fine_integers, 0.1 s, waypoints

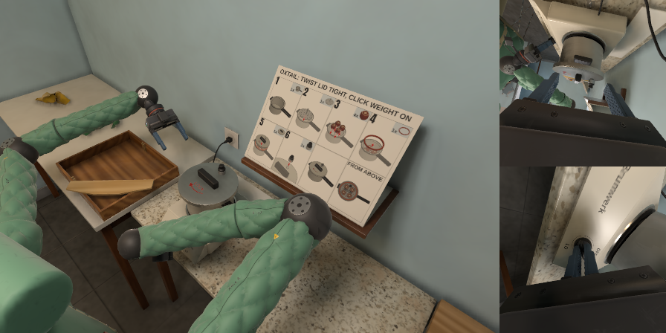R 484 118 838, 71 -3 -71, 57 61 54, 7. L 687 361 1039, -11 -81 -58, 99 -13 0, 85. Camera 173 -434 1716, 58 48 -66, 64 -76 1
48361,11811,83812,10660,21440,4007,747,68696,36121,103881,17713,15475,-9140,8491

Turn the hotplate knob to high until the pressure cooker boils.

48363,11807,83814,10593,21480,3972,124,68725,36136,103847,17691,15582,-9049,8491
